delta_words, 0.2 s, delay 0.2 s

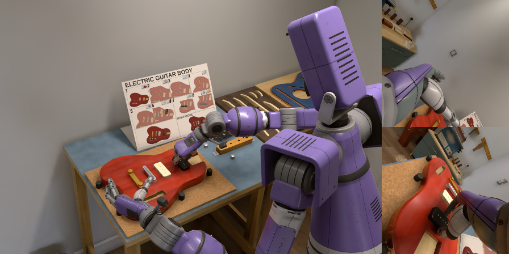R 16 1109 1323, -21 92 33, -84 0 -55, 18, tips 16 23 124, 16 68 125, 6 45 63, -10 43 56. L -134 872 940, -5 0 100, 99 -12 5, 96, tips 15 12 123, 21 -106 124, 4 -106 125, -13 -107 122. Base. Camera 1181, 3 58 81, 100 -5 0

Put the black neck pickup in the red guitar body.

R down 3 close 14t501504499i500496499m500500500r500500500 L right 0
